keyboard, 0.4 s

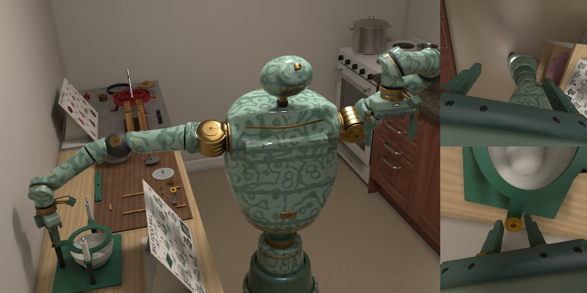R -642 1030 1317, 0 100 0, 60 0 -80, 37. L 426 623 1163, 1 100 -7, -100 0 -10, 110. Base. Camera 1168, -3 47 88, 100 6 0

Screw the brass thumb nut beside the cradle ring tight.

R> q48
